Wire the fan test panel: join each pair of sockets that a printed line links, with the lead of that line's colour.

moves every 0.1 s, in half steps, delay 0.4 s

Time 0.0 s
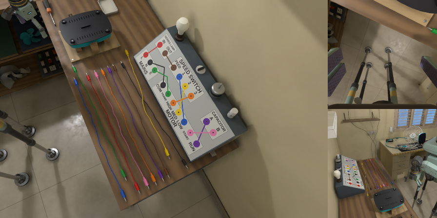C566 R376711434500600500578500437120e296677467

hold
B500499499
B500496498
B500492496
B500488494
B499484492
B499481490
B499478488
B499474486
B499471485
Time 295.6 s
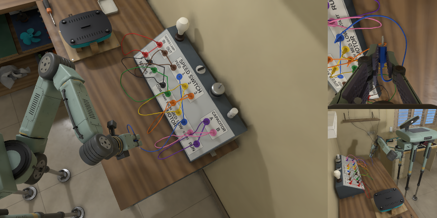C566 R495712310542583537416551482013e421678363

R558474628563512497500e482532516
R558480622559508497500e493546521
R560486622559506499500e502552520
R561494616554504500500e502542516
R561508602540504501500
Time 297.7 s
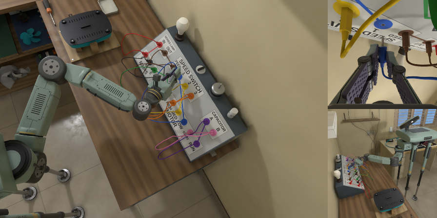C566 R534710386557511581421534551013e415693369

R502510498
R502508500
hold
R500502500
hold
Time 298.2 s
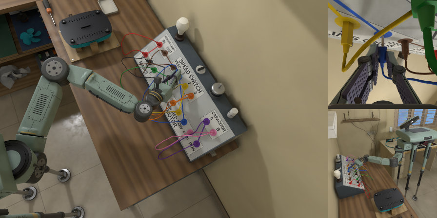C566 R535714386557511581421534551013e417695369

hold
R498504496
R497506492
R497510490
R497512490
R497514488
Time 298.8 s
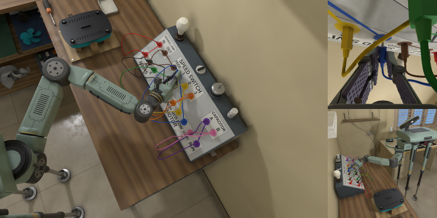C566 R535715386557511581421534551013e417696369

R497512490496502504500
R499510494487506511500
R500506498474512517500e474480501
R502502502467514520500
R500500502470512519510
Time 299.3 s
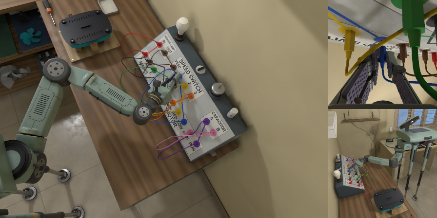C566 R534716383557510582421534551013e418697369

R500500500480508512505
hold
hold
R498496500500500502500
R494488499487506509500
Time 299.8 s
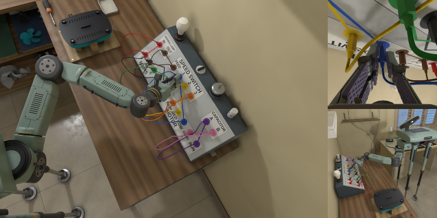C566 R534717383561534572421533551013e412693369

R490478499478510516500
R490480499482508512500
R494492497
R498498500
hold
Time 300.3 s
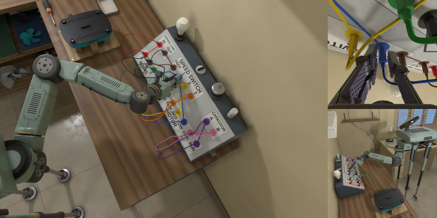C566 R534717382561542567421533551018e411691369

R500500500500500500482
hold
hold
hold
hold
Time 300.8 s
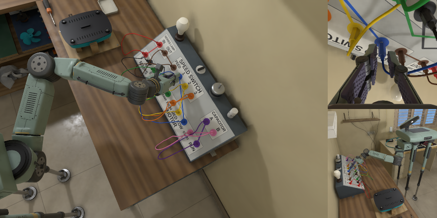C566 R532714382561550562421533551018e408689369

hold
hold
hold
hold
R504504500
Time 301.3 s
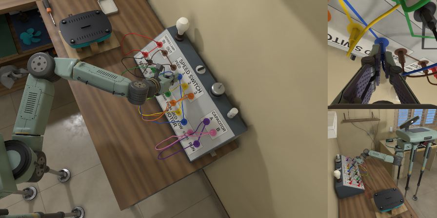C566 R532714382561550562421533551005e408689369

R506508503
R508514503
R509518505
R511520505
R509520505498500500500
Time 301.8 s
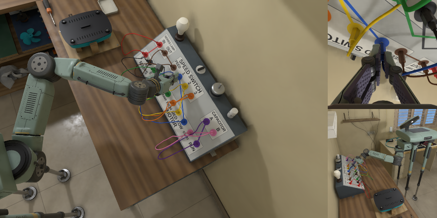C566 R533714382561550562421533551004e409689369

R507520505
R509522505
hold
hold
R506514503
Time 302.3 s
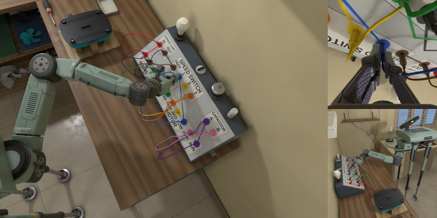C566 R534715383561549563421533551004e410690369

R502508500
R498504500e496490498
R496500500
hold
hold
R498500498500500500512
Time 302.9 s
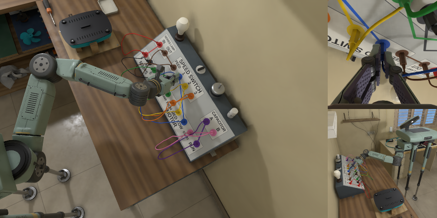C566 R534715383561549563421533551005e409690369

hold
hold
hold
R496498498
R484486484
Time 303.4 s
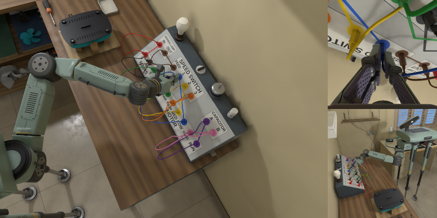C566 R533715383561550562421534551006e409689369

R468470468
R453454454496498498500
R445448451491494495505
R451460458476486485500
R461480469463476473514e479514506
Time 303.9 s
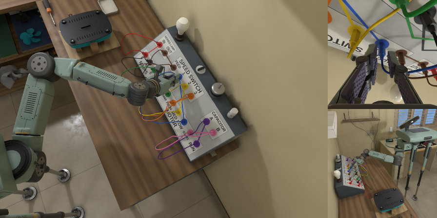C566 R532714381561550562421533551018e408688369

R465494476455472469500e483522506
R463496475453470468512e485530508
R459498473455470471500
R457500471453468470515
R457500471455468471500
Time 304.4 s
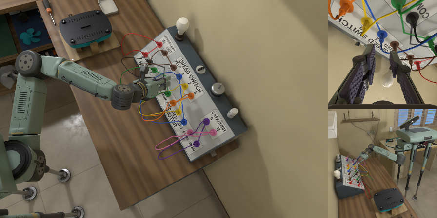C566 R519704370561552560421549537029e400686369

R455500469455466473512
R457502469455466475500e489526505
R461502471453466472506e492526503
R467502476455466475500
R473500477455466475500
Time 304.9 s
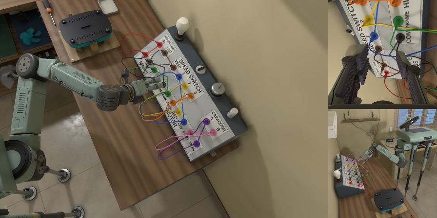C566 R508703363561559553436576489050e395695371

R480502480454464477500
R486502484454462477500
R491502487454462479500e500500500
R495500489454462479500e486482498
R497498492454462479500e498492498
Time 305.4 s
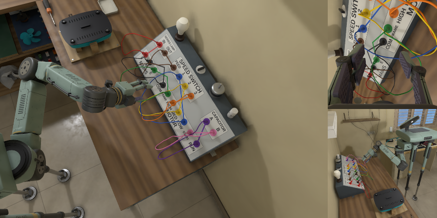C566 R498703355561564546466574441059e394703372

R499500492456462481500e512510501
R499502494458464483500e514516502
R501500494462466483500e498498500
R498500496465468486500e484482498
R498500496469472488500
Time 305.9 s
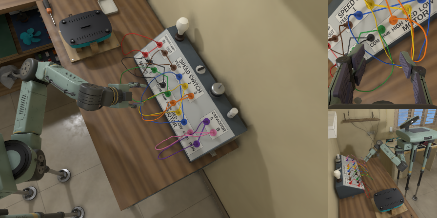C566 R496703352560570539506545411059e394704372

R500500498475478491500
R502502500481482492500
R500500500488490497500
R500500498496496500500
R500500500
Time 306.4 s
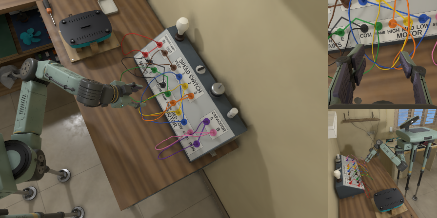C566 R496703350559574533538510408059e394704372

R500500500
hold
hold
hold
hold
